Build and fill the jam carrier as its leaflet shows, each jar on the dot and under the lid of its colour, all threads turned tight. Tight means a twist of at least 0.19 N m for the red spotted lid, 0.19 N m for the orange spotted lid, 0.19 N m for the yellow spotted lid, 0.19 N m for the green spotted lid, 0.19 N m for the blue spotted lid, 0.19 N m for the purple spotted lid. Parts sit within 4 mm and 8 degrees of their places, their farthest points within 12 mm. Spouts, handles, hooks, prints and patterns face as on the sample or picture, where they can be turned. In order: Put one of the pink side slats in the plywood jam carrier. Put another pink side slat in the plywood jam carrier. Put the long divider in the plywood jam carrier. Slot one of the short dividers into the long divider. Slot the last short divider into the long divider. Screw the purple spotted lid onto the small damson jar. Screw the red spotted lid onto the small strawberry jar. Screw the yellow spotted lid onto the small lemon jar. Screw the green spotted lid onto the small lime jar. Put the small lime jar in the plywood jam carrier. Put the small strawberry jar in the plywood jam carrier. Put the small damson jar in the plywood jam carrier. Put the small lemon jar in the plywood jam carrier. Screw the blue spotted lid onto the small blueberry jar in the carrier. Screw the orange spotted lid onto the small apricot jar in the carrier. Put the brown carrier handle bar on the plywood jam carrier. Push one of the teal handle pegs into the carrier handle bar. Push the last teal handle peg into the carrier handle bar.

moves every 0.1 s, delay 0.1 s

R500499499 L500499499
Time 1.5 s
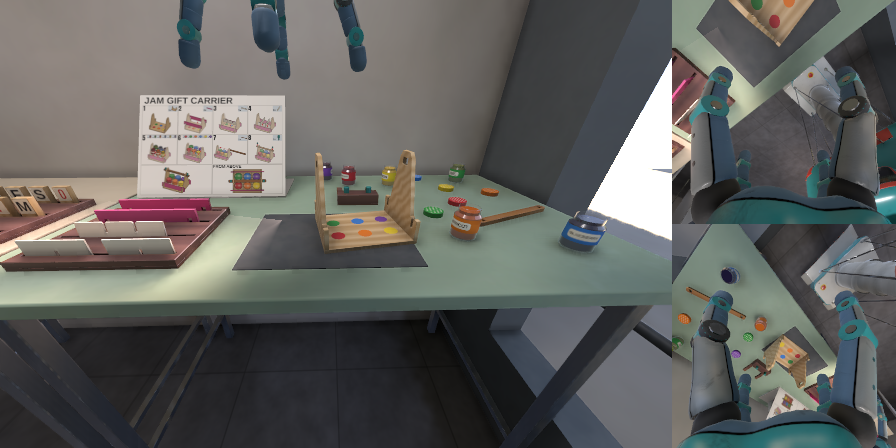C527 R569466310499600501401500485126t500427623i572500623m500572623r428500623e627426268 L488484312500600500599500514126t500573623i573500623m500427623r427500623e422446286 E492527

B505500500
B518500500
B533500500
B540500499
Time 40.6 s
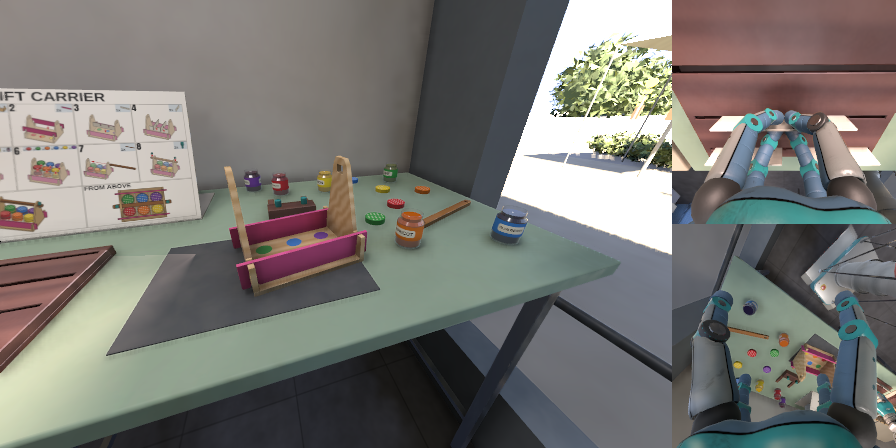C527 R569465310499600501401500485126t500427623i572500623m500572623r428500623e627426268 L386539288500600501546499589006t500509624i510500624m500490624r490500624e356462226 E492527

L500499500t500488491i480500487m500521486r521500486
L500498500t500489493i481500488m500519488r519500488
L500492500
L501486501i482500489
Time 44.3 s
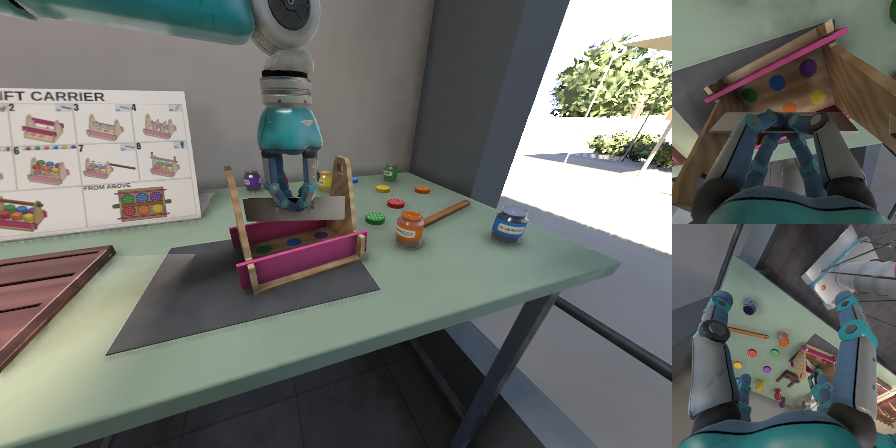C527 R569465310499600501401500485126t500427623i572500623m500572623r428500623e627426268 L485526329500600500566500575002t500508622i508500622m500492622r492500622e425470289 E492527

L500509499501492500500
L500513499501488500500
L500515498501487500500
L500515498501486500500
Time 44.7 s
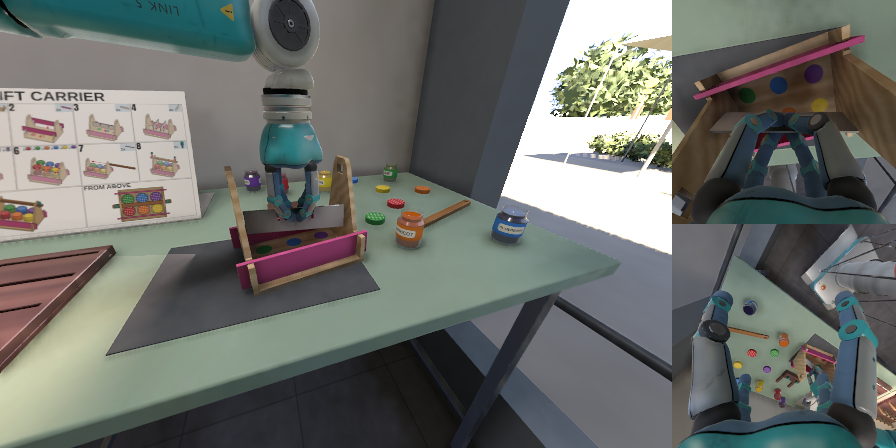C527 R569465310499600501401500485126t500427623i572500623m500572623r428500623e627426268 L485530329500600501556500583002t500508622i508500622m500492622r492500622e425472289 E492527

L501514499501485500500
L501512499500486500500
L500509499500489500500
L499507499500492500500
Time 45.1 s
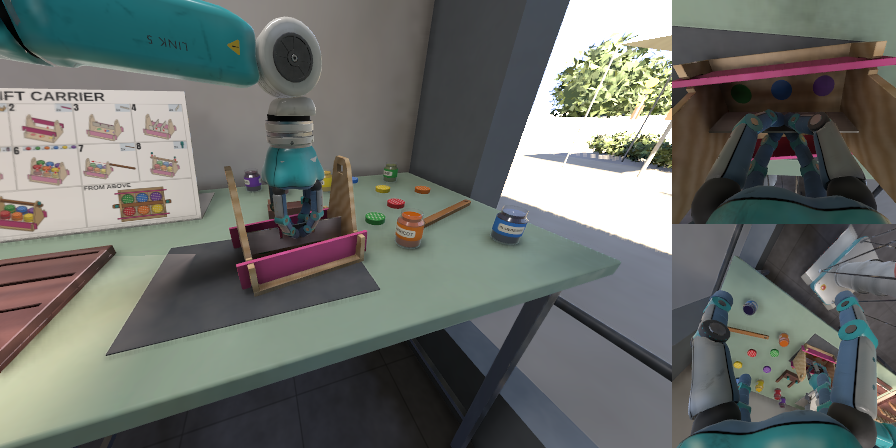C527 R569465310499600501401500485126t500427623i572500623m500572623r428500623e627426268 L486537329499600501538499593002t500508622i508500622m500492622r492500622e425476289 E492527

L500504499500495500500
L500502499
hold
hold
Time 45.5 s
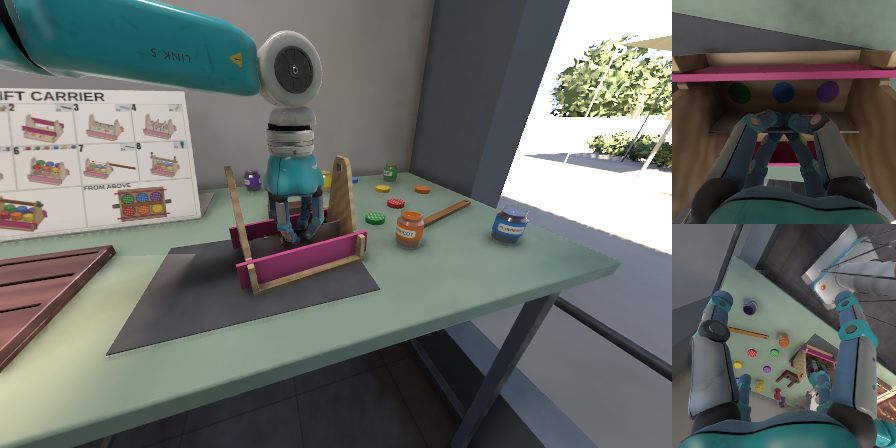C527 R569465310499600501401500485126t500427623i572500623m500572623r428500623e627426268 L486539328499600501532499595002t500508622i508500622m500492622r492500622e426477288 E492527

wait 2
Lt500491495i486500492m500513492r513500492
Lt500497499i495500498m500505498r505500498
Lt500501500i501500500m500499500r499500500
Lt500502500i502500500m500498500r498500500
Lt500503499i503500499m500497499r497500499
Lt500504500i504500500m500496500r496500500
Lt500509500i509500500m500491500r491500500
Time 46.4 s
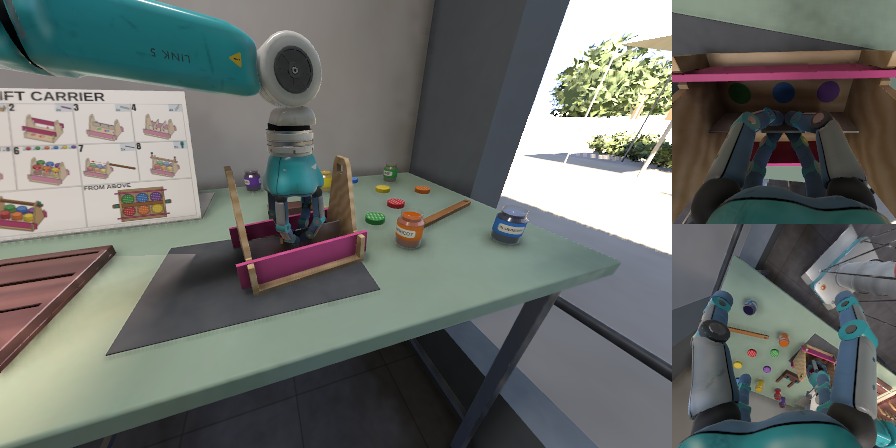C527 R569465310499600501401500485126t500427623i572500623m500572623r428500623e627426268 L485539328499600501532499595008t500511622i510500622m500489622r489500622e425477288 E492527

Lt500507501i509500501
Lt500504501i506500501
Li502500501m500498501r498500501
hold
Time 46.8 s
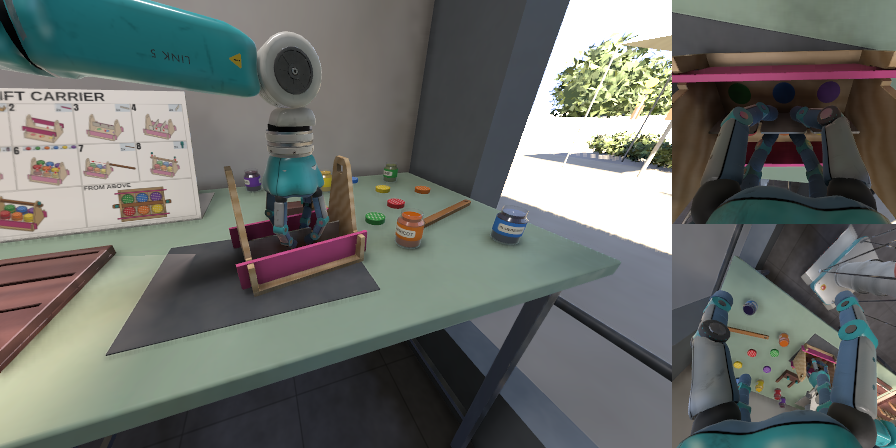C527 R569465310499600501401500485126t500427623i572500623m500572623r428500623e627426268 L485539328499600501532499595023t500519623i519500623m500482622r482500622e425477288 E492527

L500492500
L500484500
L499471499500498500500
L498459498500496500500i498500499m500501499r501500499
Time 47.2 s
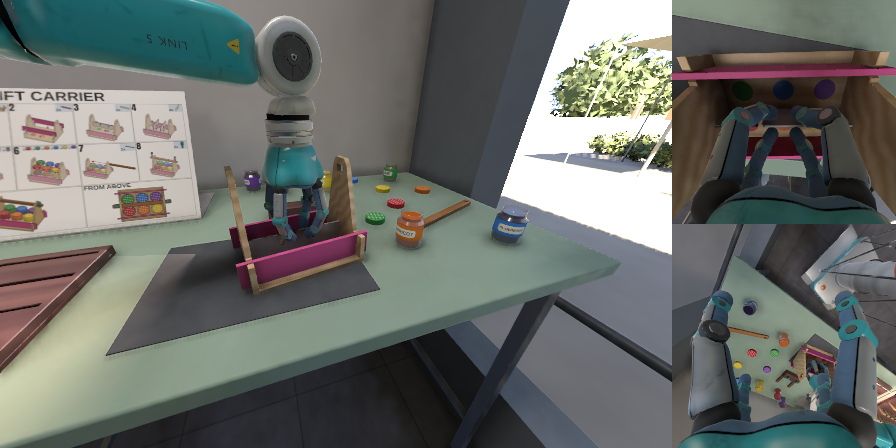C527 R569465310499600501401500485126t500427623i572500623m500572623r428500623e627426268 L485535329499600501531499595023t500518623i519500624m500481623r482500623e425476289 E492527

L494449495500493500500t500495498i492500497m500507497r507500497
L487445492500488500500t500499500i499500500m500501500r501500500
L478447486500483500500t500495498i493500497m500507497r507500497
L469454480500479500500t500492496i488500494m500512494r512500494
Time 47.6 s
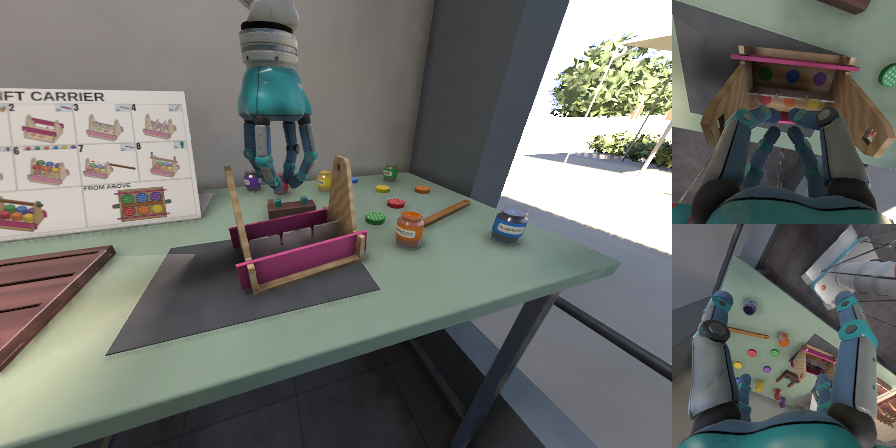C527 R569465310499600500401499485126t500427623i572500623m500572623r428500623e627426268 L481513326499600501518499598018t500516622i515500622m500485622r485500622e421465288 E492527

L459467474500476500500t500501501i503500501m500498501r498500501
L453480470499475500500i507500503
L450493467499475500500r492500504
L450502467499475500500
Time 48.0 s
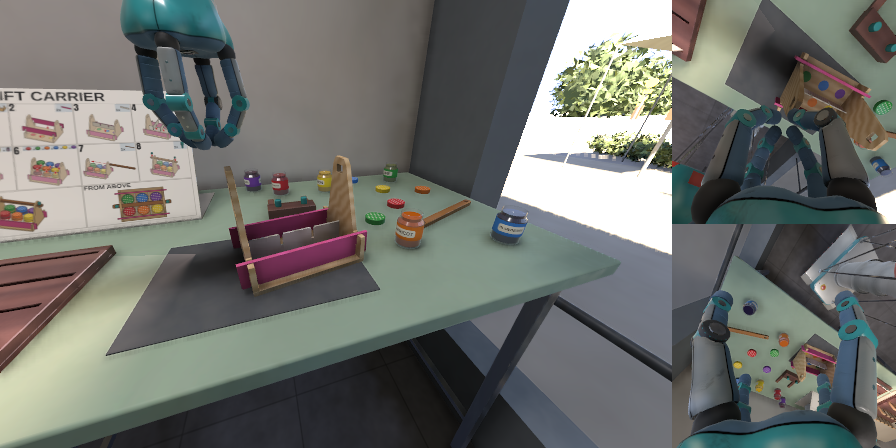C527 R569465310499600500401499485126t500427623i572500623m500572623r428500623e627426268 L463501314499600501482499598016t500516623i515500622m500486622r486500622e402457282 E492527

L450509467499475500500
L450513468500475500500
L451517469500475500500
L453520469499475500500
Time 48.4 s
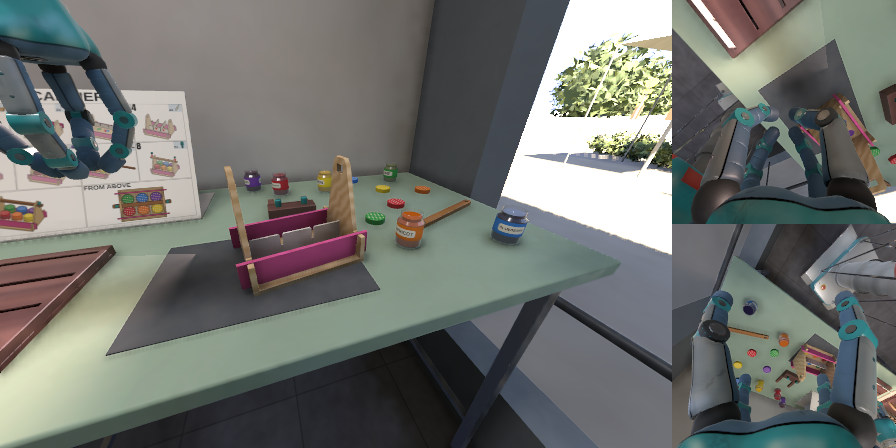C527 R569465310499600500401499485126t500427623i572500623m500572623r428500623e627426268 L441506300499600501446499584019t500517623i517500623m500484623r483500623e380457267 E492527

L454522469499475500500e464500452
L454524470500476500500e470498450
L457527472500480500500
L461529474500483500500
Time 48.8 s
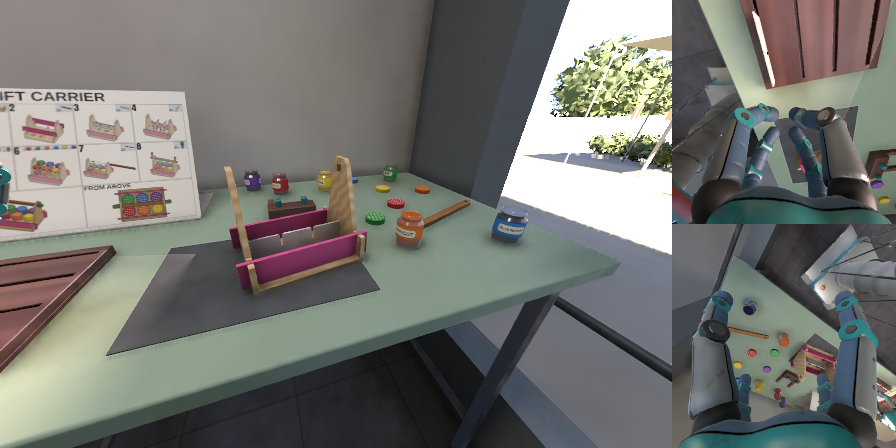C527 R570465310499600500401500485126t500427623i572500623m500572623r428500623e627426268 L420517287500600500419500559019t500517623i517500623m500484623r483500623e364458247 E492527

L471527481500488500500
L480525487500493500500
L490519493500497500500
L497512497
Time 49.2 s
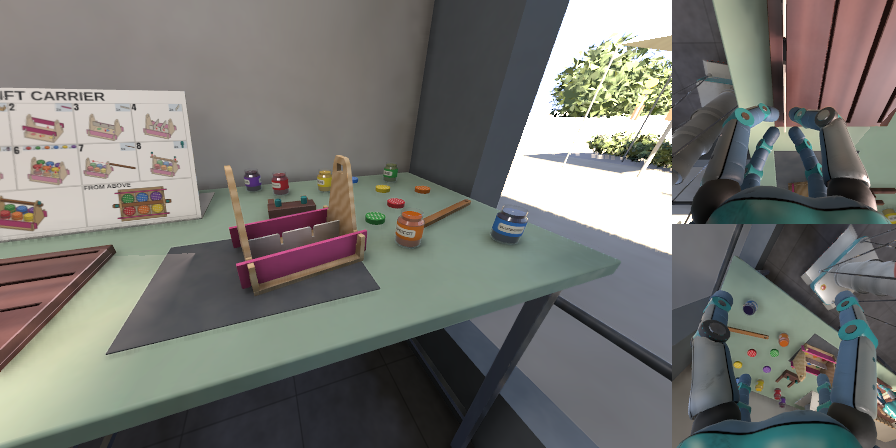C527 R569465310499600501401500485126t500427623i572500623m500572623r428500623e627426268 L409529280500600500411500546019t500517623i517500623m500484623r483500623e358459231 E492527

L500505499
L500501500
hold
hold
L500500500
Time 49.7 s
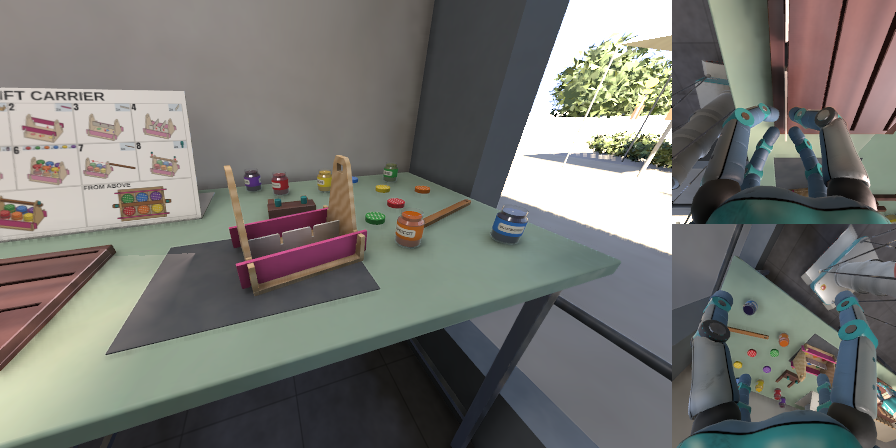C527 R569465310499600501401500485126t500427623i572500623m500572623r428500623e627426268 L409531280500600500411500546019t500517623i517500623m500484623r483500623e358460231 E492527

L500502500500499500500
L499506500
L499509500
L500511500
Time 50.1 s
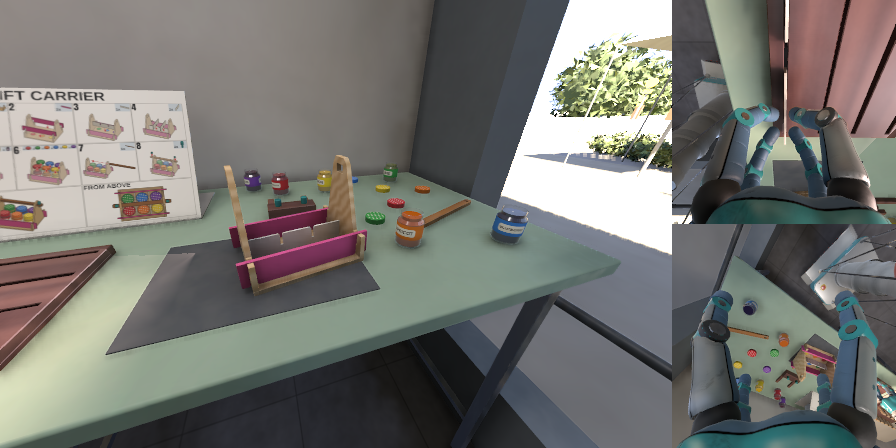C527 R569465310499600501401500485126t500427623i572500623m500572623r428500623e627426268 L408533280500600500411500545019t500517623i517500623m500484623r483500623e358461231 E492527

L500511500t500496500i496500500m500503500r504500500
L500508500500499500500t500495500m500504500r505500500
L500505500t500495500i495500500r505500500
L500502499t500495500i495500500m500504500r505500500
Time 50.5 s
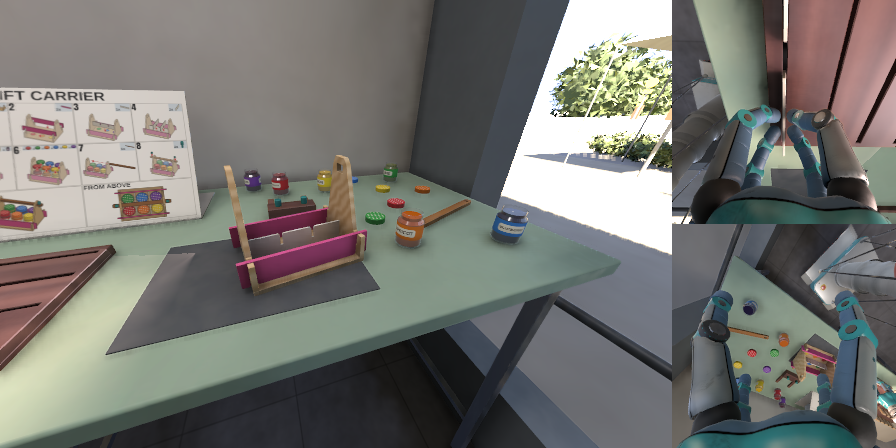C527 R569465310499600501401500485126t500427623i572500623m500572623r428500623e627426268 L408538280500600500410500544013t500513623i514500623m500486623r487500623e358464232 E492527

Lt500495500i495500500m500504500r505500500
Lt500495500i495500500m500504500r506500500
Lt500500499i499500500m500505500r506500500
Lt500495498i494500497m500505498r506500497
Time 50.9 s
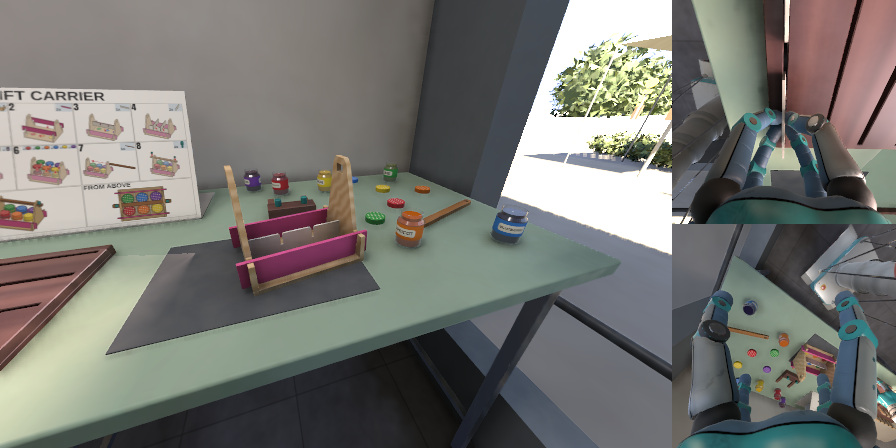C527 R569465310499600501401500485126t500427623i572500623m500572623r428500623e627426268 L408538280500600500410500544006t500509624i510500624m500489624r491500624e358464232 E492527

Lt500487492i482500488m500517489r517500488
Lt500479486i472500479m500526480r527500478
L500498499t500478484i470500476m500528477r529500476
L500492500t500480485i472500478m500527478r528500477
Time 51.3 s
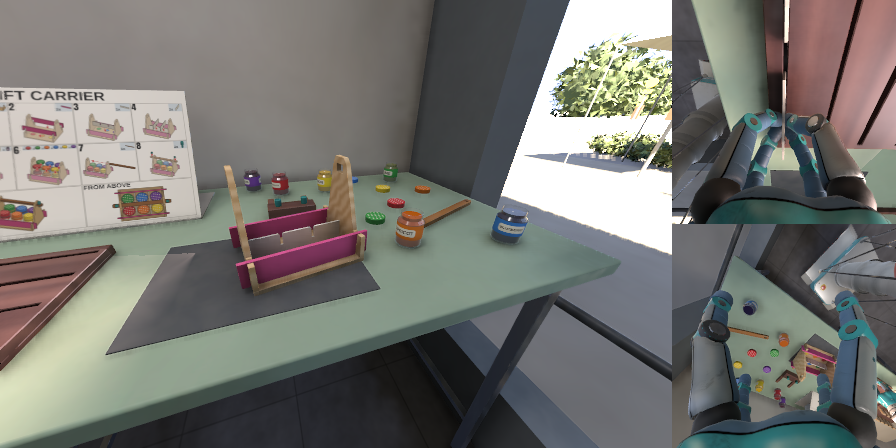C527 R569465310499600501401500485126t500427623i572500623m500572623r428500623e627426268 L408538280500600500410500544001t500506622i508500622m500492622r494500623e358464232 E492527

L501484500
L506475503500501500500
L513467508500503500500t500480486
L524460515500506500500e509490524
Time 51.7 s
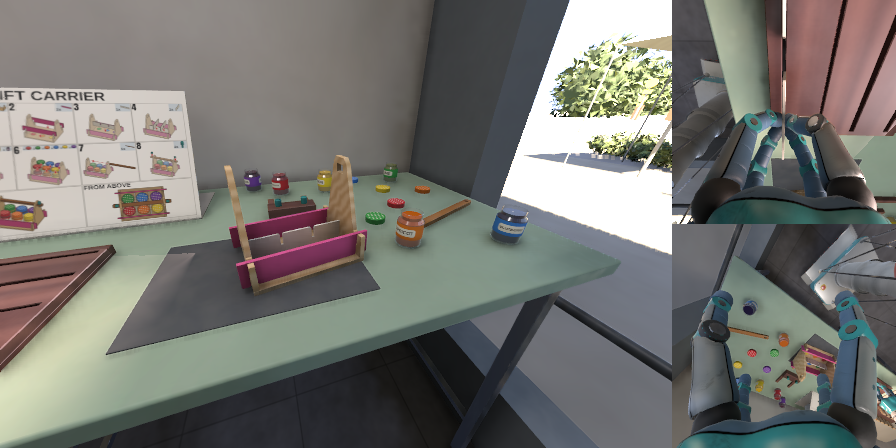C527 R569465310499600501401500485126t500427623i572500623m500572623r428500623e627426268 L410530281500600500411500545001t500506622i508500622m500492622r493500623e358462232 E492527

L532456520500510500500e514490534
L537456523500514500500e520490541
L541459525500517500500
L544462527500519500500
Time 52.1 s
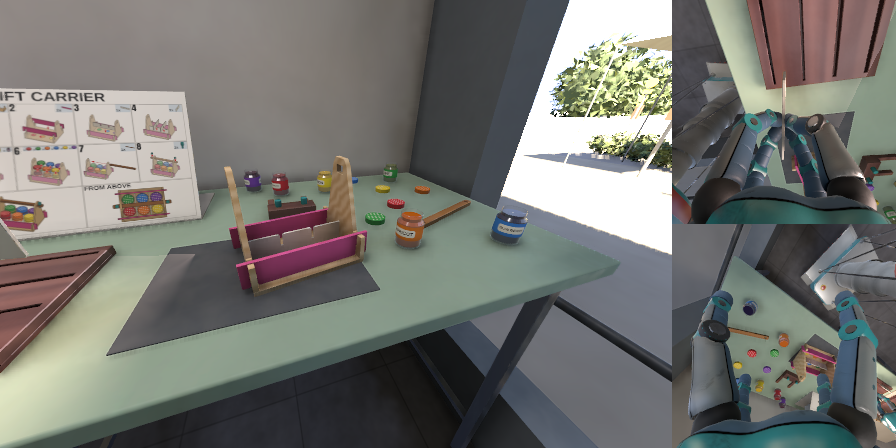C527 R569465310500600501401500485126t500427623i572500623m500572623r428500623e627426268 L424512290500600500420500560001t500506622i508500622m500492622r494500622e364458246 E492527

L545467527500520500500
L548472529500520500500
L550477530500520500500
L551484531501521499500
